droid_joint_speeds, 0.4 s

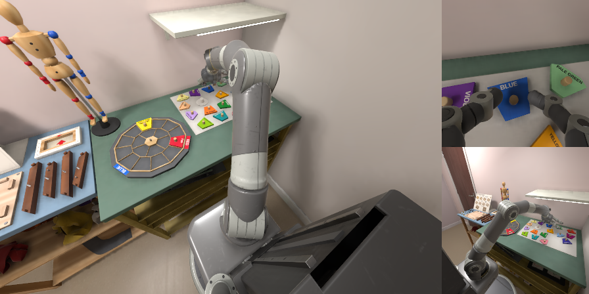R joints 36 34 20 79 -22 32 80, 812 -289 64, 64 -18 -75, -22 -97 5, 34, tips 0 -30 176, 30 123 159, 0 28 178, -30 124 157. Torso joints 515. Base. Camera 4 118 557, 52 -32 -79, -52 -85 0

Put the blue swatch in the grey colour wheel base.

[-0.01, 0.01, -0.02, 0.04, 0.01, -0.07, 0.03, 0.84, 0.000, 0.013, 0.000, 0.000, 0.000, 0.000, 0.000, -0.013, 0.000, 0.000, 0.000, 0.000, 0.000, 0.000, 0.000, 0.000]
